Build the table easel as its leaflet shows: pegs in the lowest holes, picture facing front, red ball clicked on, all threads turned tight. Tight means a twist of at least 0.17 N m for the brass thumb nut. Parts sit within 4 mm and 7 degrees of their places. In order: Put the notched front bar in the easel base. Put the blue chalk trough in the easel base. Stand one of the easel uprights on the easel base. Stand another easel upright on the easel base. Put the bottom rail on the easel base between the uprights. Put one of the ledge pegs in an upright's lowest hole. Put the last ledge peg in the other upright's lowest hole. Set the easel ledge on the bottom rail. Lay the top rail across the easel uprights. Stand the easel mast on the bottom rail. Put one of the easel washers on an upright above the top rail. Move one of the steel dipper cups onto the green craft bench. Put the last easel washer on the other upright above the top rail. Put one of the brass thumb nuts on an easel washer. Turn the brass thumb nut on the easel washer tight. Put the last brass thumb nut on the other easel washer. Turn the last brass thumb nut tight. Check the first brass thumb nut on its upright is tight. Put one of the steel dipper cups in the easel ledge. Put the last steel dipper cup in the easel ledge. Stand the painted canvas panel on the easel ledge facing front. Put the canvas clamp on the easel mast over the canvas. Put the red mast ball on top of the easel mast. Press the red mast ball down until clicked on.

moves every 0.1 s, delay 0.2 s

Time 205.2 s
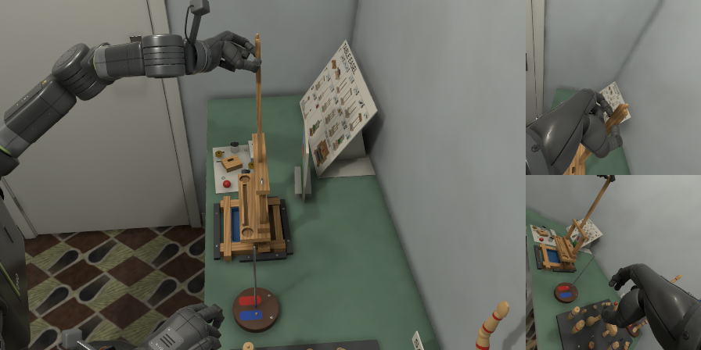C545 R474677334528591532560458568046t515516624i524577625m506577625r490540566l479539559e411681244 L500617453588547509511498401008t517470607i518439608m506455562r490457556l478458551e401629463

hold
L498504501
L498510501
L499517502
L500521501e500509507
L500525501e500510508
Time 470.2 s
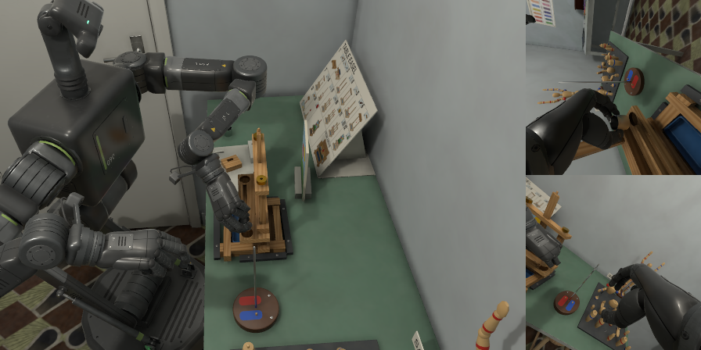C545 R455677370542591506590458514046t515516624i524577625m506577625r490540566l479539559e348680341 L489717427564577506495496600021t515474624i524435625m506440625r490457556l478458551e491670520

hold
hold
hold
hold
L501499502
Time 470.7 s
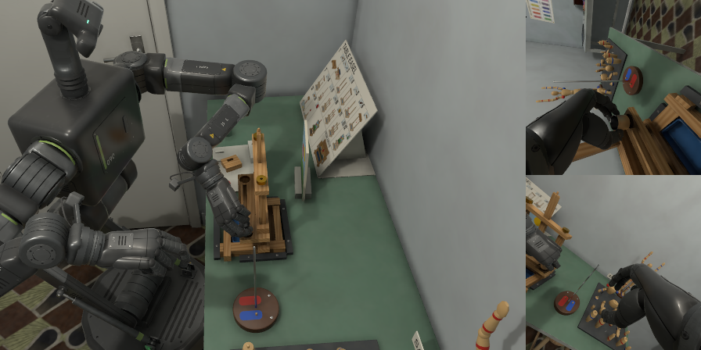C545 R455677370542591506590458514046t515516624i524577625m506577625r490540566l479539559e348680341 L489719427564576507493497600021t515474624i524435625m506440625r490457556l478458551e491672518

hold
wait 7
L499499501499500501500
L498500502498500502500
L499503502
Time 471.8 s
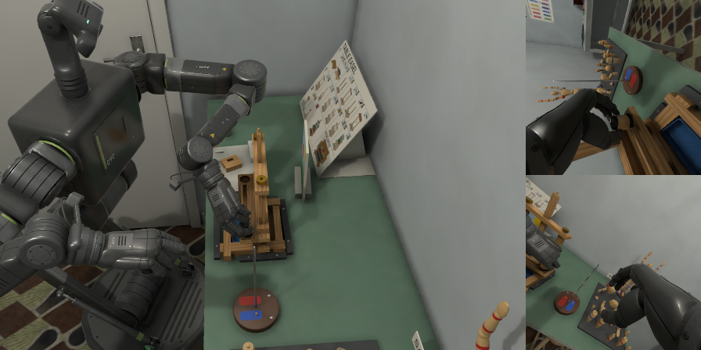C545 R455677370542591506590458514046t515516624i524577625m506577625r490540566l479539559e348680341 L489719427564576507493497600021t515474624i524435625m506440625r490457556l478458551e491672519

L500506502
L499505501499500500500
L497503500
L498501500499500503500
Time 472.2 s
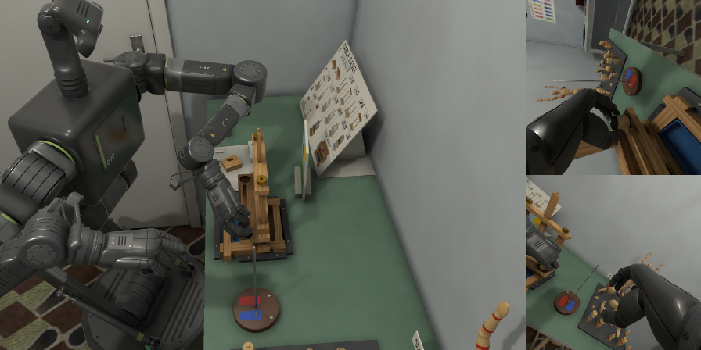C545 R455677370542591506590458514046t515516624i524577625m506577625r490540566l479539559e348680341 L489720427563577506494498600021t515474624i523435625m506440625r490457556l478458551e491673520

L500501501500500505500
L502501502500500506500
L502502502500500507500t502482495
L504501501499500510500
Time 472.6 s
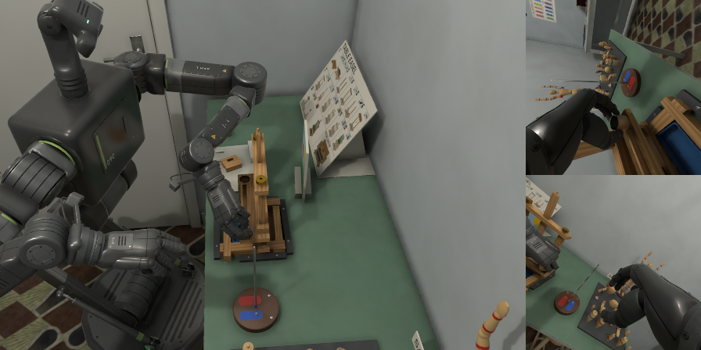C545 R455677370542591506590458514046t515516624i524577625m506577625r490540566l479539559e348680341 L488721427561579505493499600021t514474624i523435625m506440625r490457556l478458551e491674520

L504501501499500512500
L504502501499500511500
L503502501499501508500
hold
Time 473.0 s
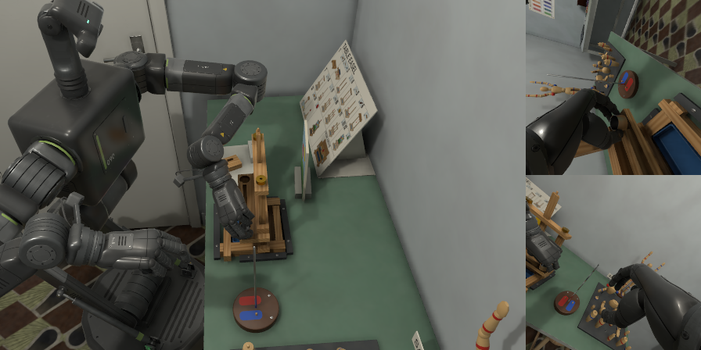C545 R455677370542591506590458514046t515516624i524577625m506577625r490540566l479539559e348680341 L489723427550586505494498600021t515474624i523435625m506440625r490457556l478458551e491675523

L501500501500500502500
hold
hold
hold
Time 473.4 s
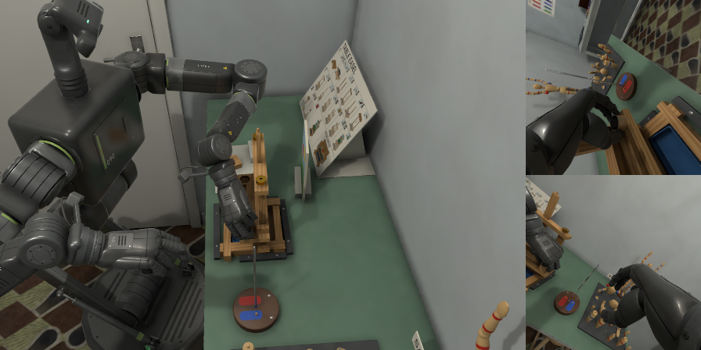C545 R455677370542591506590458514046t515516624i524577625m506577625r490540566l479539559e348680341 L490723427544590503494499600021t515474624i523435625m506440625r490457556l478458551e491675525

Lt501491498i500504499m500504499
Lt499500500i500501500m500501500
Lt500501500i500499500m500499500
Lt500501500i500498500m500498500
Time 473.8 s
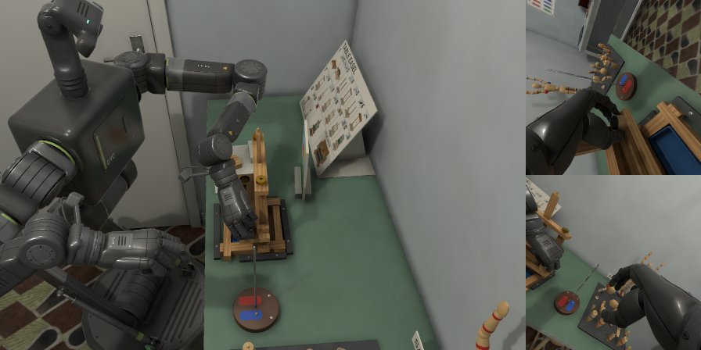C545 R455677370542591506590458514046t515516624i524577625m506577625r490540566l479539559e348680341 L490723427544590504494499600022t515475625i524435625m506440626r490457556l478458551e491675525

Lt500501500i500497500m500498500
Lt500502499i500496500m500497499
Lt500503499i500494500m500492499r500502504l501502502
Lt501501500i500493501m500493500l500501503
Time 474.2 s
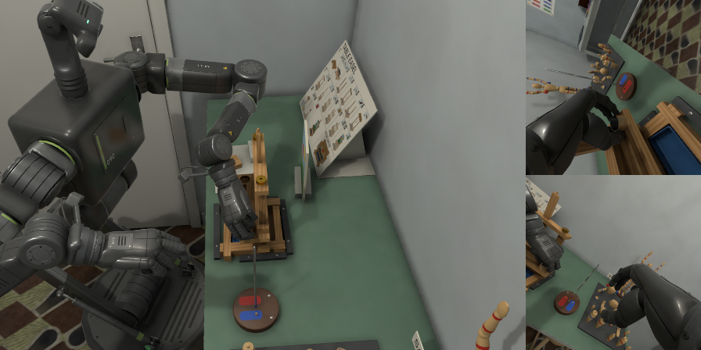C545 R455677370542591506590458514046t515516624i524577625m506577625r490540566l479539559e348680341 L490723427544590504494499600026t514477625i523434625m506438626r490457556l478458551e491675525

Lt501499501i501494501r500502507l500502506
Lt500498500i501500500
Lt500498500i500502500m501499500r500500504l500500503
Lr500500502l501500502
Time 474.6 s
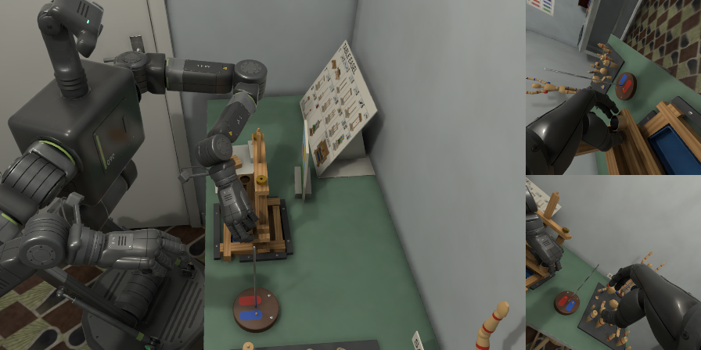C545 R455677370542591506590458514046t515516624i524577625m506577625r490540566l479539559e348680341 L490723427544590504494499600034t515478625i524427626m506430625r490460562l478460556e491675525

L499492501i500501500r500500502
L498480501r500500502e501485498
L493468503l500500501
L486462508500501501500
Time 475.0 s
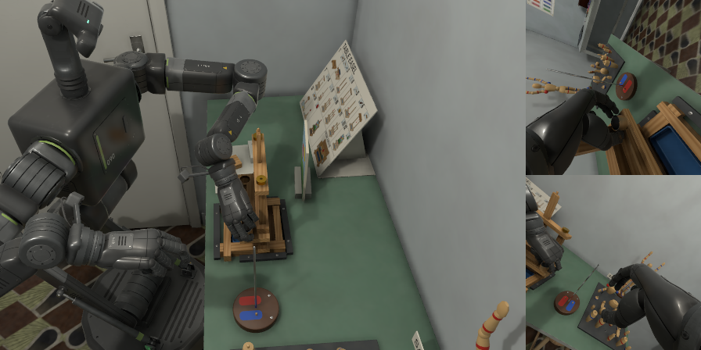C545 R455677370542591506590458514046t515516624i524577625m506577625r490540566l479539559e348680341 L490722427543590504494499600032t515477624i524429626m507430625r490460565l479461559e491675525

L480462519501502502500t500501500i500499500m500499500
L478463531502504504500
L478466540502505505500t500502500i500498500m500498500
L478467544502506506500
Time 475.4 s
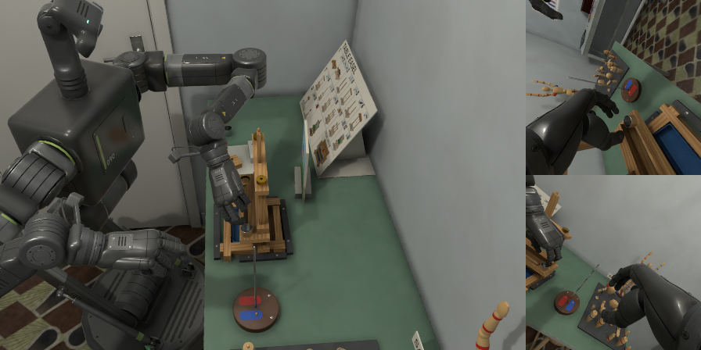C545 R455677370542591506590458514046t515516624i524577625m506577625r490540566l479539559e348680341 L484708432542591503496498600033t515477624i524429626m507429625r490460566l478461559e491666527

L477467544503506506500t500502500i500498500m500498500
L477467543503505506500e489478537
L477467543503505506500t500502500i500498500m500498500
L478467543502505506500
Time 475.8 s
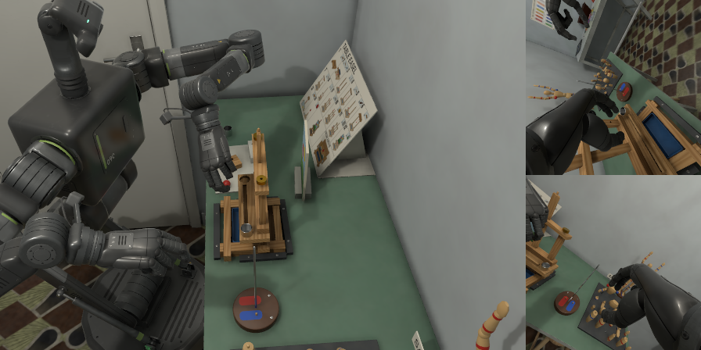C545 R455677370542591506590458514046t515516624i524577625m506577625r490540566l479539559e348680341 L475695448536593503504495600037t515479624i524427626m507427625r490460566l478461559e489659541

L479469541502506505500t500502500m500498500
L482473536502505505500
L487481525502503504500
L494490513
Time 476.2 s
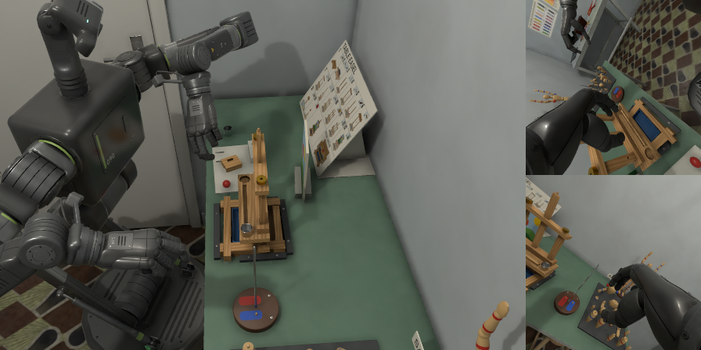C545 R455677370542591506590458514046t515516624i524577625m506577625r490540566l479539559e348680341 L466683464530595503512493599041t515481624i524425626m507425625r490460566l478461559e483652556

hold
hold
hold
L501499501
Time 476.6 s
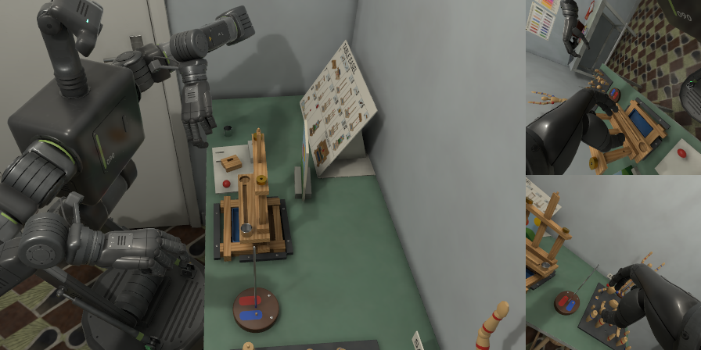C545 R455677370542591506590458514046t515516624i524577625m506577625r490540566l479539559e348680341 L463679469528596504514492599042t515481624i524425626m507424625r490460566l478461559e481651561

hold
B500498504
B501491517
B503482534
B505474550
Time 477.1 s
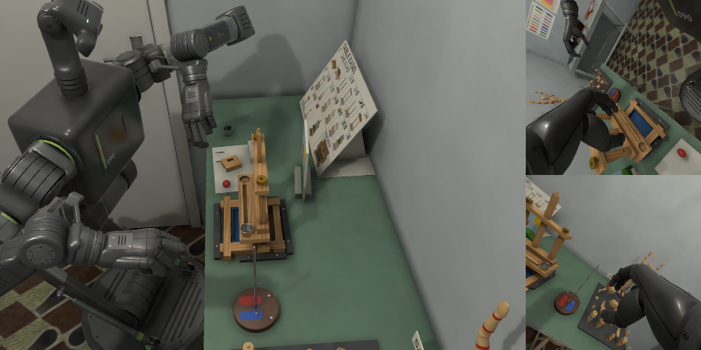C545 R455677370542591506589458514046t515516624i524577625m506577625r490540566l479539559e348680341 L463679469527596504513492599042t515481624i524425626m507424625r490460566l478461559e480651561

B506468560
B507466566
B507467565
B506470559
